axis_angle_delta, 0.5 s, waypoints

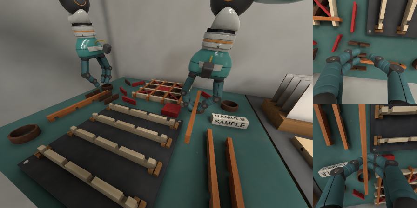R 484 -49 896, 2 10 -100, 24 97 10, 3, tips 0 -11 145, 12 10 147, -12 9 147. L 571 299 921, 7 -1 -100, -97 24 -7, 20, tips 0 19 145, 12 -18 147, -12 -18 147. Base. Head 10 30. Camera 197 15 1059, 85 15 -50, 17 -99 0

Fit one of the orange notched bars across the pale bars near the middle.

right position: -8.4 13.4 0.1; rotation: -0.89 0.46 -0.04 0.9; gripper: 0.0; thumb: 0.0 3.1 -2.1; index: 0.0 -2.6 -1.5; middle: 0.0 -2.6 -1.5
left gripper: 2.1; thumb: 0.0 0.0 -0.1; index: 0.0 0.0 0.0; middle: 0.0 0.0 0.0
base: 0.0 0.0 0.0
